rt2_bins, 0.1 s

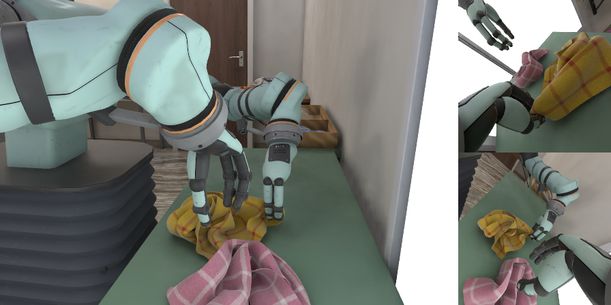R 418 -302 116, 0 1 -100, 43 90 1, 38, tips 13 14 104, 18 64 105, 4 64 105. L 478 -138 32, 0 0 -100, 0 100 0, 0, tips 14 -35 103, 18 -47 104, 4 -47 104. Base. Camera 489 -668 297, -15 95 -29, 99 15 -1

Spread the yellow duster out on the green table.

0 128 128 128 128 128 128 136 128 128 128 128 128 128 128 128 128 130 133 131 128 128 137 255 128 128 128 128 128 128 128 128 128 128 128 128
